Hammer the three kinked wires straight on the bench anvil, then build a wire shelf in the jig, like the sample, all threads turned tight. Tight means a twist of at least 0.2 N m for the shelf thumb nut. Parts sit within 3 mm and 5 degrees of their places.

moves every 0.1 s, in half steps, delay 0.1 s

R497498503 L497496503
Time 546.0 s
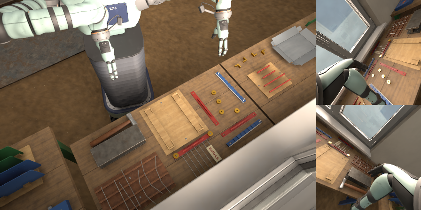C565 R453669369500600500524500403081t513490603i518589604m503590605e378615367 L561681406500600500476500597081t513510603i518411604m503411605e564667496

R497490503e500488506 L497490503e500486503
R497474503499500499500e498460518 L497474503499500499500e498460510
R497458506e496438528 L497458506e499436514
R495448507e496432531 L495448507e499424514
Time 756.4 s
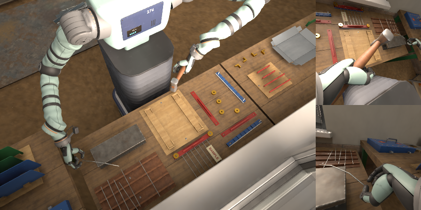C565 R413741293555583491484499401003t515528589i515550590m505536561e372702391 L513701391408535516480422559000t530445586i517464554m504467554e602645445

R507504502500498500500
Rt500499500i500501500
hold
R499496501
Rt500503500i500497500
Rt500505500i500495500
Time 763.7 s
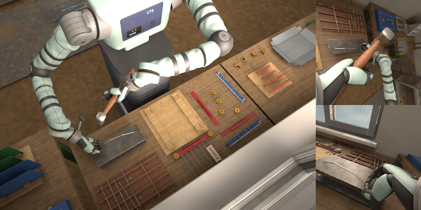C565 R433736308549585520546494412000t515533591i516543592m505538553e366695384 L445672343402506519504412547000t529445586i518464554m505466554e553649382

hold
L501496501497500497500i500495493
R503496503504498502500 L503496503486500472500
R503496503510496505500 L506504500473502441500
R500496503507496505500 L506610497477500451500
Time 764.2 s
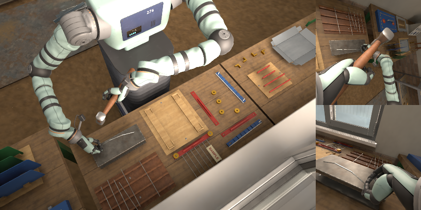C565 R433736308548585523547497412000t515533591i516543592m505538553e365693382 L445673343404522519491415553000t529445586i517464554m505466554e550637381

L503746497490498480500
R504498502501500501500 L504814502496500496500
L504814504
R503496503499500501500 L501624510m499500498e473606533
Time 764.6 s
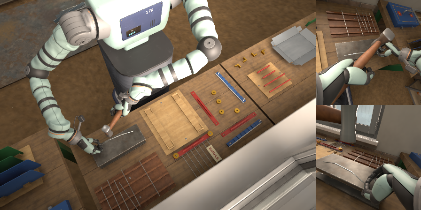C565 R433736308546585525548500412000t515533591i516543592m505538553e365693381 L446727342409537518479421558000t529445586i517464554m505466554e540673385

R500496506497500503500 L501362510e535434485
L498214504509498516500e564344466
R500496503499500501500 L492174510525500548500
L494254511523502549500
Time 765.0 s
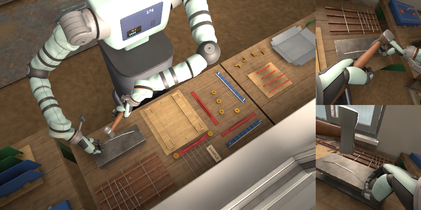C565 R433736309545586524548500412000t515533591i516543592m505538553e365692381 L445696342405528517486417554000t529445586i517464554m504466553e551651382

R501496501 L500386506
L500468503502502509500i501496492m501500499
L500492503t499498498
hold
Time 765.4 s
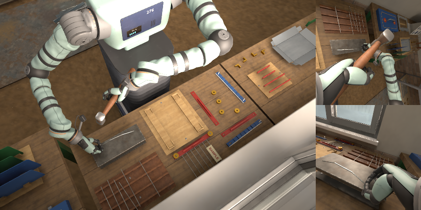C565 R433736309545586524548500412000t515533591i516543592m505538553e365693381 L445673343402510520500411547000t529445586i517464554m504466553e553648382

hold
R500496503496502501500 L506492503481500474500
R500496503494502500500 L510512502470498452500
L506632500478496464500
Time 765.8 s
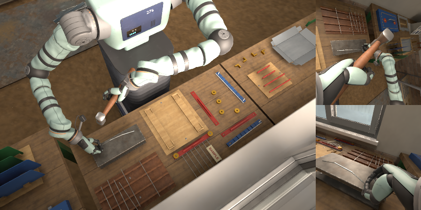C565 R433736308544587523548499412000t515533591i516543592m505538553e365693382 L445673343404518519494414551000t529445585i517464554m504466554e552644381

L503764500
R501498499499500501500 L503818500i501496492m501499499
L503792506
R501496504499500501500 L501572510
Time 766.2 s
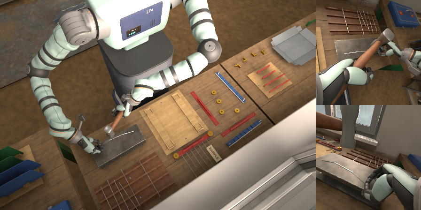C565 R433736308545587521547497412000t515533591i516543592m505538553e365693382 L446729342407534517481420557000t529445585i518464554m505466554e541676386

R500496506497500503500 L503322506t500498499
L500198503508498515500
L494176508515500535500m499500499
L495274510513502532500
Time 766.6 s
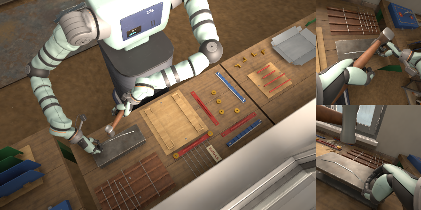C565 R433736308544588520547497412000t515533591i516543592m505538553e365693382 L446702342406530515483419556000t530446585i518465554m505466554e549656382

L500408508
Lt499497499
L501494501500502503500
L500494503
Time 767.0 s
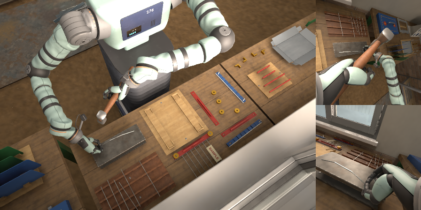C565 R433736308544588520547497412000t515533591i516543592m505538553e365693382 L446673343403516517495414550000t530446586i518465554m504466554e553645382

R501496504499500501500 Lm500500498
Li500495493
Lt499496498
L501496501496500498500
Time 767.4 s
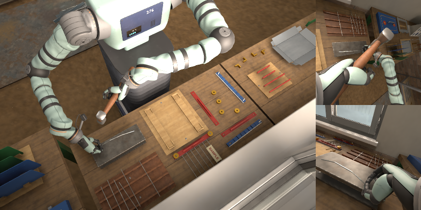C565 R433736308543588520547497412000t515533591i516543592m505538553e365693383 L445672344403515518496414550000t530446586i518465554m504466554e553645382

L503498500487502480500t499496497
R503496503497502497500 L506508500478502458500
L504614499481502464500
R501496504 L501748499491500484500m500501499
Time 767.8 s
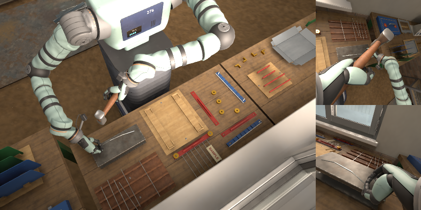C565 R433736309544588519547495412000t515533591i516543592m505538553e365694383 L446677343408535516481421558000t530445585i517464554m504466554e549640380

L503814500
L504816504
R503496503499500501500 L501624510e473608536
R500496506497500503500 L500358508e538440485
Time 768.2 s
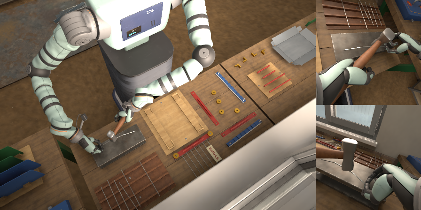C565 R433736308544588519547495412000t515533591i516543592m505538553e365694383 L446739343409537517479422559000t529445585i517464554m504467554e541677387

L500212503509498516500e564348463
L494174508523500546500t499498499m500499499e560366483
L494254511523502549500e540430499
L498384507m500498499e515480502
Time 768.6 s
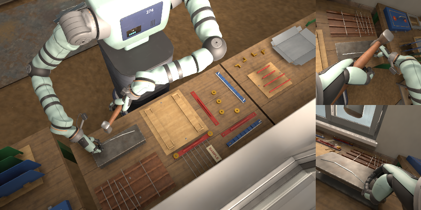C565 R433736309543588518547495412000t515533591i516543592m505538553e365694384 L446681343403517518494414551000t530445585i517464554m504467554e553651382

L500468503501502510500e503504500
Le500506500
hold
hold
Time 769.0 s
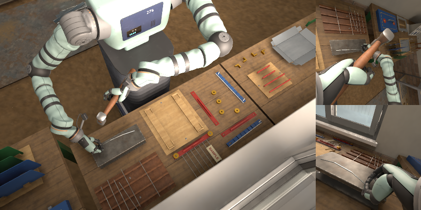C565 R433736309543588518547495412000t515533591i516543592m505538553e365694384 L445674343402510519501412548000t530445585i517464554m504466554e553651382

L501494504496500496500
R501496501497502503500 L504490504486500472500i501496492
R501496501496502504500 L508510503475500452500t499498499
L506632500481498464500m501500499
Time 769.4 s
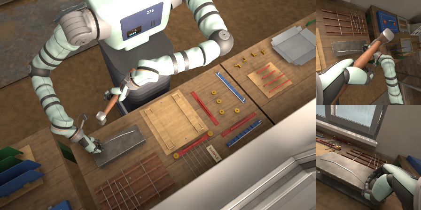C565 R433736308542589517546495411000t515533591i516543592m505538553e365694384 L446674343405524518489416553000t530445585i517464554m504466554e551640381

L501764499
L503816500499500499500
L503790506
R501496504497500503500 L501572510
